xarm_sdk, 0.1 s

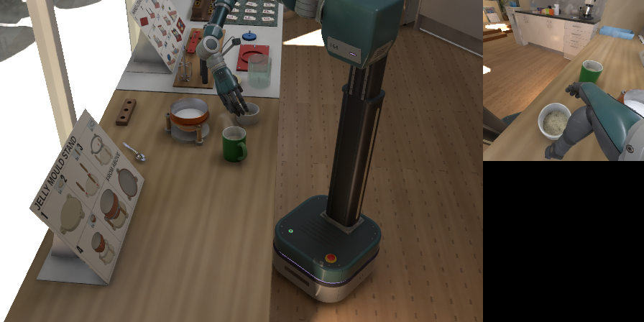R 300 -250 84, -41 33 -85, 62 78 0, 96, tips 15 -20 119, 21 114 120, 4 114 121, -13 115 117, -28 112 97. Base. Camera 1513 922 1168, -56 -54 -63, -70 71 2
arm.set_servo_cartesian([300.1, -250.1, 84.1, -179.9, -31.9, 141.4])
arm.set_gripper_position(850)
arm.move_thumb(15.1, -19.8, 118.6)
arm.move_index(21.3, 113.5, 119.6)
arm.move_middle(3.9, 113.9, 121.0)
arm.move_ring(-12.5, 114.9, 117.2)
arm.move_little(-27.7, 111.9, 96.6)
base.move(0.0, 0.0, 0.0)

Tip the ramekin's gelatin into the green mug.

arm.set_servo_cartesian([299.7, -250.4, 84.5, -180.0, -31.8, 141.1])
arm.move_thumb(15.4, -19.7, 118.0)
arm.move_index(21.2, 113.7, 119.5)
arm.move_middle(3.9, 114.1, 120.9)
arm.move_ring(-12.6, 114.8, 117.3)
arm.move_little(-27.6, 111.9, 96.5)
base.move(-0.1, 0.0, 0.0)
